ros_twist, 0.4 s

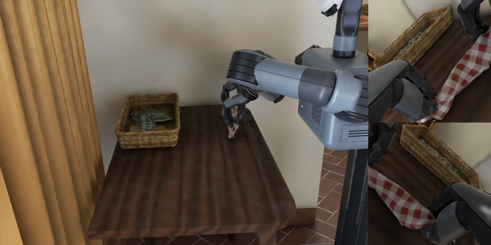R 307 -430 69, 0 0 -100, 100 6 0, 6, tips 17 35 122, 24 56 124, 6 59 124, -14 63 120. L 329 -261 66, 0 -7 -100, -93 37 -3, 0, tips 17 -38 123, 24 -52 124, 6 -53 124, -13 -48 121. Base. Camera 538 1063 648, -1 -92 -40, -100 3 -4

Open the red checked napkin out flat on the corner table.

right_twist: {linear: {x: 0.008, y: -0.001, z: 0.016}, angular: {x: 0.00, y: 0.00, z: 0.00}}
right_gripper: {position: 0.000}
right_thumb: {thumb_x: 0.000, thumb_y: 0.000, thumb_z: 0.000}
right_index: {index_x: 0.000, index_y: 0.000, index_z: 0.000}
right_middle: {middle_x: 0.000, middle_y: 0.000, middle_z: 0.000}
right_ring: {ring_x: 0.000, ring_y: 0.000, ring_z: 0.000}
left_twist: {linear: {x: 0.008, y: -0.002, z: 0.016}, angular: {x: 0.00, y: 0.00, z: 0.00}}
left_gripper: {position: 0.000}
left_thumb: {thumb_x: 0.000, thumb_y: -0.003, thumb_z: -0.002}
left_index: {index_x: 0.000, index_y: 0.000, index_z: 0.000}
left_middle: {middle_x: 0.000, middle_y: 0.000, middle_z: 0.000}
left_ring: {ring_x: 0.000, ring_y: 0.000, ring_z: 0.000}
cmd_vel: {linear: {x: 0.000, y: 0.000}, angular: {z: 0.000}}
